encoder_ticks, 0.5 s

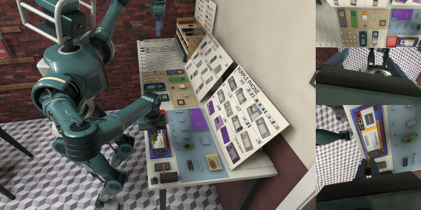R joints 110 49 -115 119 -83 76 146, 393 -193 97, 0 0 -100, 99 17 0, 13. L joints 155 46 -123 93 -47 106 -139, 381 263 401, 0 0 -100, 0 -100 0, 110. Torso joints 388. Base. Camera 488 -760 776, -9 75 -65, 99 11 -2
3300,2607,742,3399,1106,2909,3712,13,3812,2566,649,3111,1511,3254,466,110,388,0,0,2048

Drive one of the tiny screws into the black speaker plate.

3288,2612,765,3400,1104,2927,3510,0,3812,2566,649,3111,1511,3254,465,110,388,0,0,2048
